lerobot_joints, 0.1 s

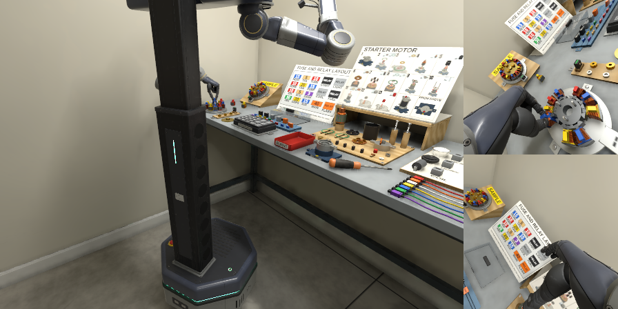R joints 73 77 -49 103 70 -98 17, 462 -372 1237, 0 0 -100, 100 0 0, 96, tips 15 -12 123, 21 106 124, 4 106 125, -13 107 122, -28 104 102. L joints 50 34 -41 74 58 -80 -63, 526 274 931, 4 -5 -100, -61 79 -6, 0, tips 16 -37 125, 17 -56 126, 7 -46 62, -10 -43 56, -22 -41 51. Torso joints 700. Base. Camera -862 -655 1267, 79 46 -40, 50 -87 -1
{"right_j1.pos": 72.7, "right_j2.pos": 77.0, "right_j3.pos": -48.7, "right_j4.pos": 102.9, "right_j5.pos": 70.4, "right_j6.pos": -97.7, "right_j7.pos": 17.0, "right_grip.pos": 100, "right_thumb_x.pos": 15.0, "right_thumb_y.pos": -12.0, "right_thumb_z.pos": 123.1, "right_index_x.pos": 21.1, "right_index_y.pos": 105.6, "right_index_z.pos": 124.2, "right_middle_x.pos": 3.9, "right_middle_y.pos": 106.3, "right_middle_z.pos": 125.3, "right_ring_x.pos": -12.5, "right_ring_y.pos": 106.7, "right_ring_z.pos": 121.6, "right_little_x.pos": -28.1, "right_little_y.pos": 104.4, "right_little_z.pos": 102.2, "left_j1.pos": 50.4, "left_j2.pos": 33.8, "left_j3.pos": -41.2, "left_j4.pos": 73.5, "left_j5.pos": 57.9, "left_j6.pos": -80.1, "left_j7.pos": -62.7, "left_grip.pos": 0, "left_thumb_x.pos": 16.0, "left_thumb_y.pos": -37.3, "left_thumb_z.pos": 124.6, "left_index_x.pos": 16.7, "left_index_y.pos": -55.5, "left_index_z.pos": 126.0, "left_middle_x.pos": 6.5, "left_middle_y.pos": -45.5, "left_middle_z.pos": 62.4, "left_ring_x.pos": -10.1, "left_ring_y.pos": -43.2, "left_ring_z.pos": 55.9, "left_little_x.pos": -21.8, "left_little_y.pos": -41.4, "left_little_z.pos": 51.0, "t1.pos": 700.3, "forward.pos": 0.0, "left.pos": 0.0, "turn_left.pos": 0.0}

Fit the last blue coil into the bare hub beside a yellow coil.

{"right_j1.pos": 72.7, "right_j2.pos": 77.0, "right_j3.pos": -48.7, "right_j4.pos": 102.9, "right_j5.pos": 70.4, "right_j6.pos": -97.7, "right_j7.pos": 16.9, "right_grip.pos": 100, "right_thumb_x.pos": 14.9, "right_thumb_y.pos": -12.0, "right_thumb_z.pos": 123.1, "right_index_x.pos": 21.1, "right_index_y.pos": 105.6, "right_index_z.pos": 124.2, "right_middle_x.pos": 3.9, "right_middle_y.pos": 106.3, "right_middle_z.pos": 125.3, "right_ring_x.pos": -12.6, "right_ring_y.pos": 106.7, "right_ring_z.pos": 121.6, "right_little_x.pos": -28.1, "right_little_y.pos": 104.3, "right_little_z.pos": 102.2, "left_j1.pos": 50.3, "left_j2.pos": 33.3, "left_j3.pos": -41.3, "left_j4.pos": 72.9, "left_j5.pos": 57.7, "left_j6.pos": -79.5, "left_j7.pos": -63.4, "left_grip.pos": 0, "left_thumb_x.pos": 18.2, "left_thumb_y.pos": -47.2, "left_thumb_z.pos": 121.6, "left_index_x.pos": 18.0, "left_index_y.pos": -45.6, "left_index_z.pos": 122.7, "left_middle_x.pos": 6.5, "left_middle_y.pos": -45.5, "left_middle_z.pos": 62.2, "left_ring_x.pos": -10.2, "left_ring_y.pos": -43.5, "left_ring_z.pos": 55.7, "left_little_x.pos": -21.3, "left_little_y.pos": -41.0, "left_little_z.pos": 51.6, "t1.pos": 700.3, "forward.pos": -0.1, "left.pos": 0.1, "turn_left.pos": 0.0}
